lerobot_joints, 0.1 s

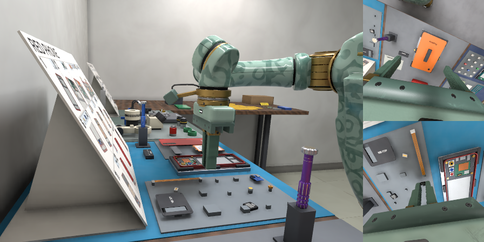R joints 103 40 -81 106 -133 117 35, 541 -173 46, 0 1 -100, -16 -99 -1, 12. L joints 138 44 -95 97 159 -128 101, 535 224 234, 0 0 -100, 0 100 0, 110. Torso joints 142. Base. Camera 807 268 221, -40 -90 -18, -91 40 5
{"right_j1.pos": 102.8, "right_j2.pos": 40.4, "right_j3.pos": -81.4, "right_j4.pos": 105.9, "right_j5.pos": -132.6, "right_j6.pos": 117.1, "right_j7.pos": 34.9, "right_grip.pos": 11, "left_j1.pos": 138.3, "left_j2.pos": 43.9, "left_j3.pos": -94.9, "left_j4.pos": 97.2, "left_j5.pos": 159.0, "left_j6.pos": -128.4, "left_j7.pos": 101.0, "left_grip.pos": 100, "t1.pos": 142.1, "forward.pos": 0.0, "left.pos": 0.0, "turn_left.pos": 0.0}

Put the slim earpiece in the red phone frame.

{"right_j1.pos": 104.2, "right_j2.pos": 46.8, "right_j3.pos": -82.4, "right_j4.pos": 105.0, "right_j5.pos": -131.1, "right_j6.pos": 116.7, "right_j7.pos": 27.7, "right_grip.pos": 9, "left_j1.pos": 138.3, "left_j2.pos": 43.9, "left_j3.pos": -94.9, "left_j4.pos": 97.2, "left_j5.pos": 159.0, "left_j6.pos": -128.5, "left_j7.pos": 101.0, "left_grip.pos": 100, "t1.pos": 142.1, "forward.pos": 0.0, "left.pos": 0.0, "turn_left.pos": 0.0}
